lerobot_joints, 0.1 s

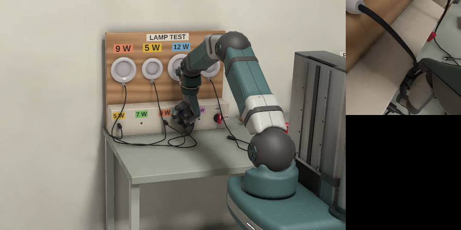R joints 90 46 70 57 98, 93 -654 816, 60 -20 -78, -79 3 -61, 0, tips 16 37 104, 18 59 107, 7 45 63. Torso joints 472. Base. Camera 704 1172 1444, -30 -91 -29, -95 30 2
{"j1.pos": 89.9, "j2.pos": 45.6, "j3.pos": 70.2, "j4.pos": 56.5, "j5.pos": 98.4, "grip.pos": 0, "thumb_x.pos": 15.7, "thumb_y.pos": 37.0, "thumb_z.pos": 104.4, "index_x.pos": 18.4, "index_y.pos": 58.7, "index_z.pos": 106.7, "middle_x.pos": 6.6, "middle_y.pos": 45.4, "middle_z.pos": 62.7, "t1.pos": 471.6, "forward.pos": 0.0, "left.pos": 0.0, "turn_left.pos": 0.0}

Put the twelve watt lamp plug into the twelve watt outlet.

{"j1.pos": 89.8, "j2.pos": 47.0, "j3.pos": 67.7, "j4.pos": 57.4, "j5.pos": 98.4, "grip.pos": 0, "thumb_x.pos": 20.2, "thumb_y.pos": 56.9, "thumb_z.pos": 92.5, "index_x.pos": 22.4, "index_y.pos": 38.7, "index_z.pos": 94.7, "middle_x.pos": 6.6, "middle_y.pos": 45.4, "middle_z.pos": 62.7, "t1.pos": 471.5, "forward.pos": 0.0, "left.pos": 0.0, "turn_left.pos": 0.0}
